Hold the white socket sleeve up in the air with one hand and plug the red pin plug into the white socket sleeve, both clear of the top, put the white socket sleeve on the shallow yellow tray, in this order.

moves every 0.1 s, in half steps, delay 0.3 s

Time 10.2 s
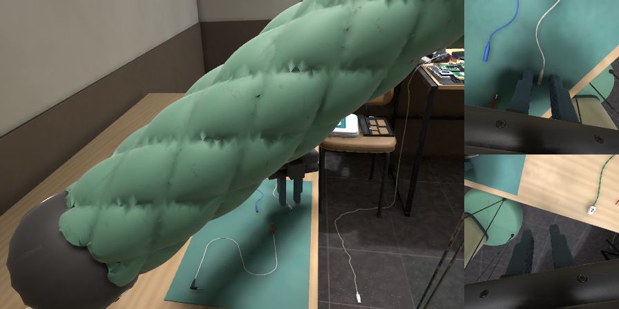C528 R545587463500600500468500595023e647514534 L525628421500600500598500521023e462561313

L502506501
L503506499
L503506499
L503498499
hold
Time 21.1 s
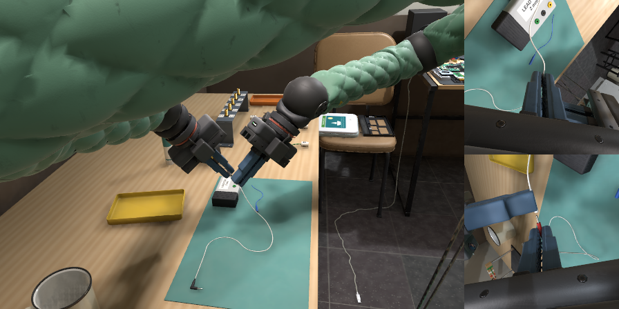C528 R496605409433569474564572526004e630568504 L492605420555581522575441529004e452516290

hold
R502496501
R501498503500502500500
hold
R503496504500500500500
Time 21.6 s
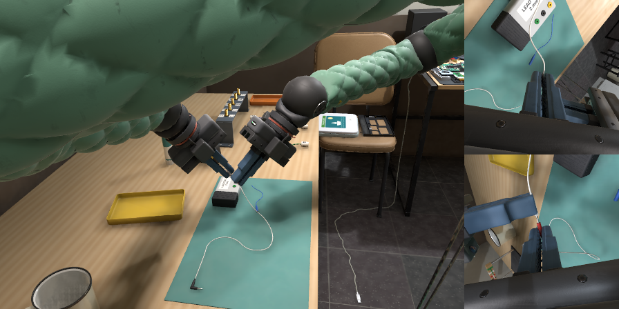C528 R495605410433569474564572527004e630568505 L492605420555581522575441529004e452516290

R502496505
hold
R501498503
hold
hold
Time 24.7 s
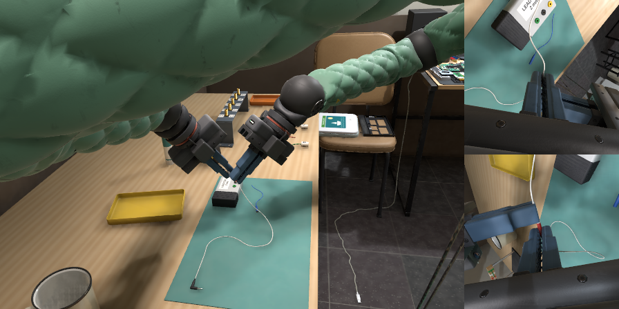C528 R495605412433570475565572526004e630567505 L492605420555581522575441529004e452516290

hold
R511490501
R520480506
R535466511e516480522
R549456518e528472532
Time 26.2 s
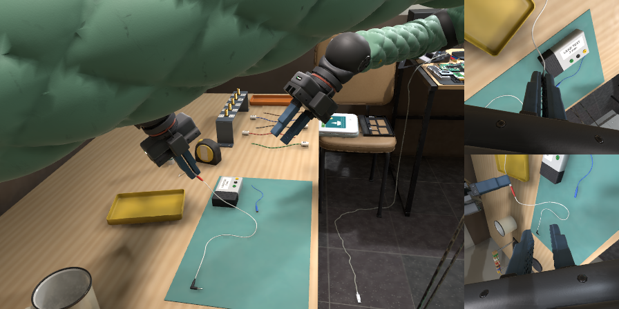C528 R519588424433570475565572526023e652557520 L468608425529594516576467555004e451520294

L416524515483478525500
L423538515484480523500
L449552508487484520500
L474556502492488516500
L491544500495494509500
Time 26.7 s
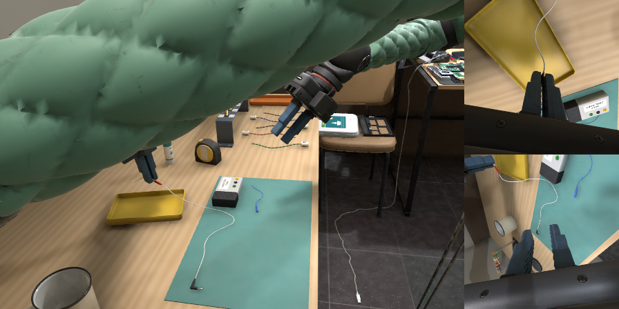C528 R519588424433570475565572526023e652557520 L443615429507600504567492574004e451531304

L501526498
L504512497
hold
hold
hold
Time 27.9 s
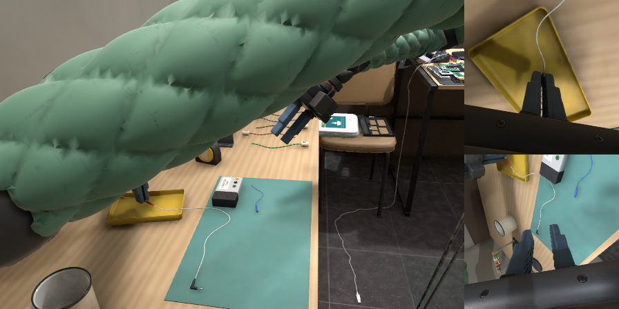C528 R519588424433570475565572526023e651557520 L439627430500600500563500577004e453539308

L503506499
L502506501500500500500
L503504499
L503504499
L503496499
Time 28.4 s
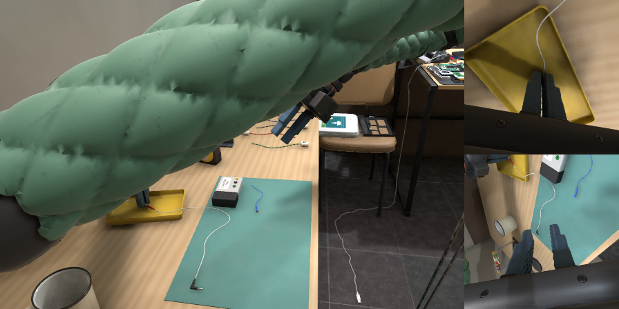C528 R519588424433570475565572526023e651557520 L439630430500600500563500577004e453541308

hold
hold
hold
hold
hold
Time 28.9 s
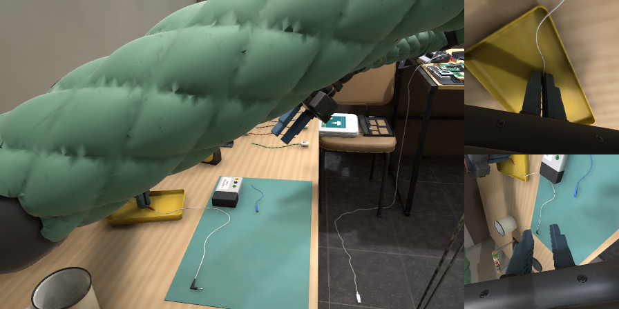C528 R519588424433570475565572526023e651557520 L439630430500600500563500577004e453541308

L501496498500500500519
hold
hold
L503496499
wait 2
L503492499
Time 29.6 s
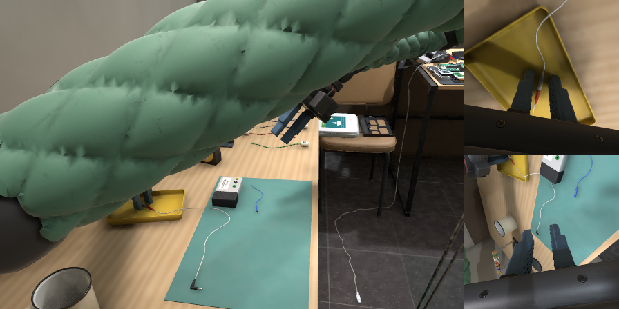C528 R519588424433570475565572526023e651557520 L439630430500600500564500577023e453541308

L503478499
L503458499
L503428499
L503404499
L504394497
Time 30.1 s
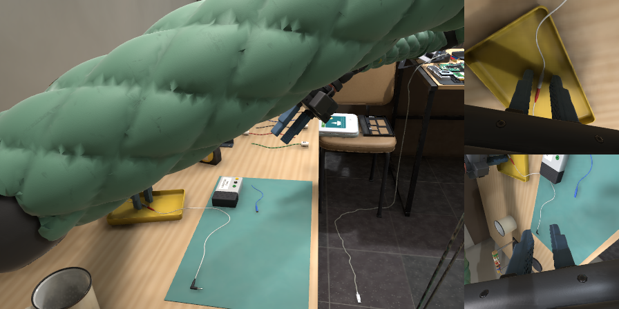C528 R519588424433570475565572526023e651557520 L439627430500600500563500577023e452539308

L503402499
L503426499
L503458499
L500480500
hold
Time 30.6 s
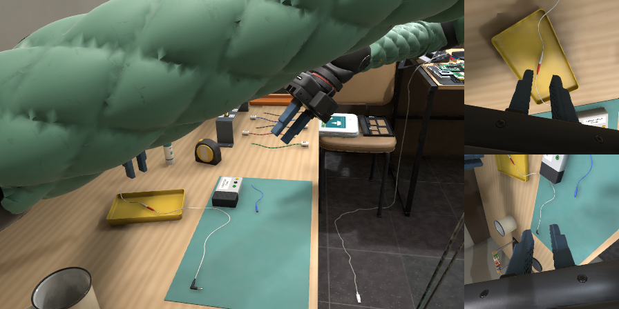C528 R519588424433570475565572526023e652557520 L439604430500600500563500577023e450529305

hold
L504496497
hold
hold
hold
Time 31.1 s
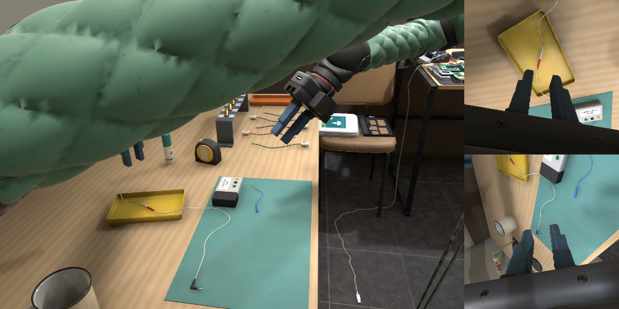C528 R519588424433570475565572526023e651557520 L439600430500600500563500577023e450528305

L504496500
hold
hold
hold
hold
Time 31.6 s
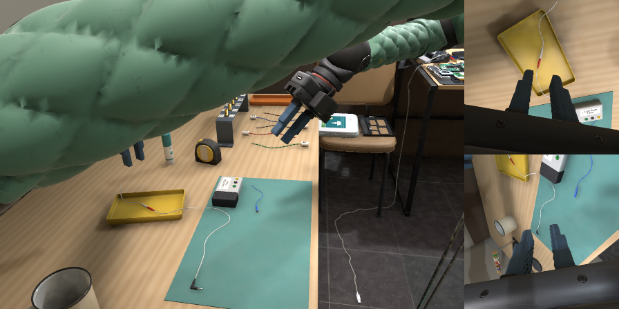C528 R519588424433570475565572526023e652557520 L440600430500600500563500577023e450528305

hold
hold
hold
hold
hold
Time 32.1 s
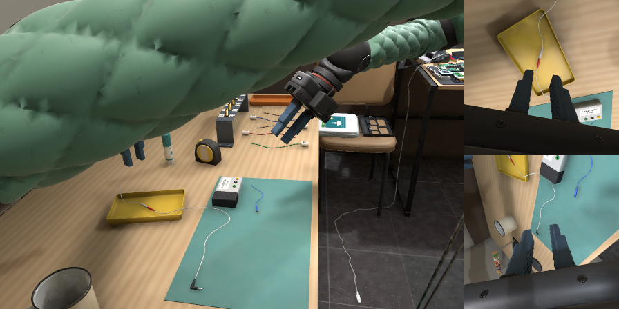C528 R519588424433570475565572526023e652557520 L440600430500600500563500577023e450528305

hold
hold
hold
hold
hold
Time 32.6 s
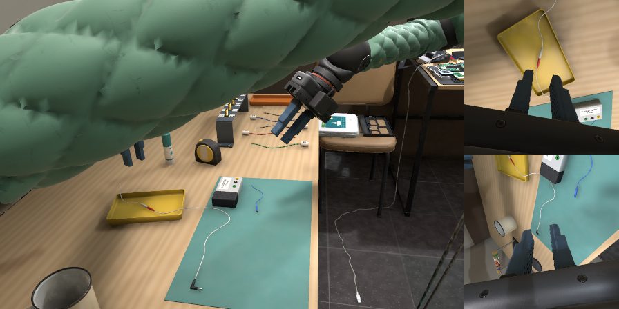C528 R519588424433570475565572526023e652557520 L440600430500600500563500577023e450528305

hold
hold
hold
hold
hold
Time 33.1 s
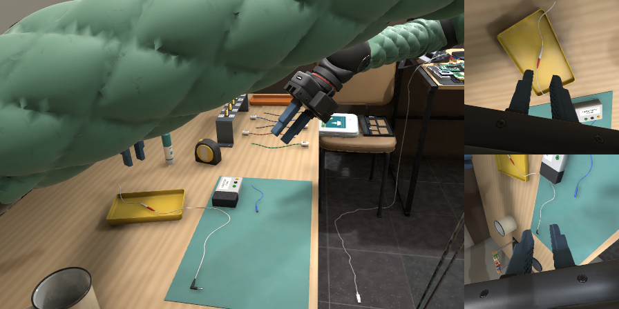C528 R519588424433570475565572526023e652557520 L440600430500600500564500577023e450528305

hold
hold
hold
hold
hold
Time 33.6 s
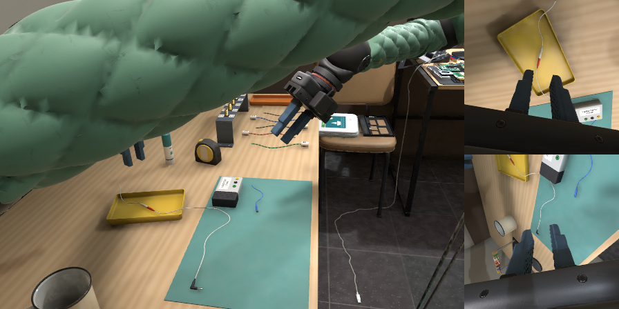C528 R519588424433570475565572526023e652557520 L440600430500600500563500577023e450528305

hold
hold
hold
hold
hold
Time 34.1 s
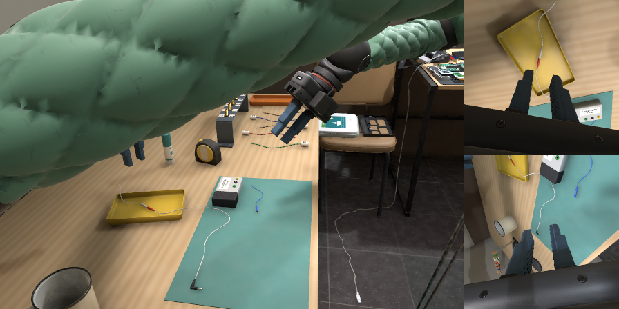C528 R519588424433570475565572526023e652557520 L440600430500600500563500577023e450528305

hold
hold
hold
hold
hold
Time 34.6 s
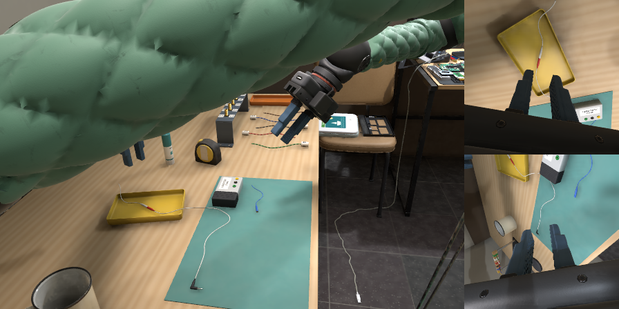C528 R519588424433570475565572526023e652557520 L440600430500600500564500577023e450528305

done
